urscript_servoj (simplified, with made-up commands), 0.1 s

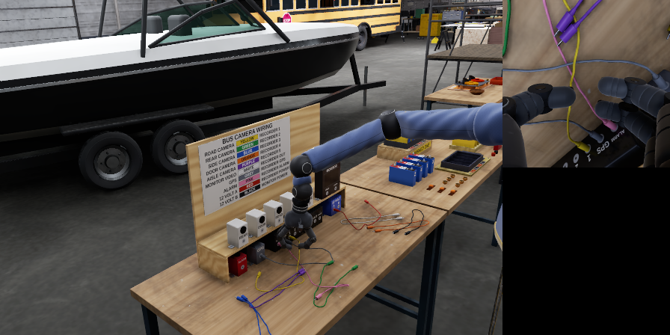R joints 74 49 -92 90 -72 -17 118, 818 -382 80, 13 -4 -99, 97 19 12, 23, tips 0 -23 158, 15 22 160, -15 21 160. Torso joints 907. Base. Camera 553 1134 1012, 26 -90 -35, -97 -26 -5
servoj([1.2995, 0.8544, -1.5999, 1.5651, -1.2540, -0.2938, 2.0581])
rq_move(217)
set_thumb([0.000, -0.023, 0.158])
set_index([0.015, 0.022, 0.160])
set_middle([-0.015, 0.021, 0.160])
set_torso([0.907])
set_base([0.000, 0.000, 0.0000])

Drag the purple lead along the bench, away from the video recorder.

servoj([1.3546, 0.7634, -1.6733, 1.5193, -1.2926, -0.2233, 2.4305])
set_thumb([0.000, -0.023, 0.159])
set_base([0.000, 0.000, 0.0002])
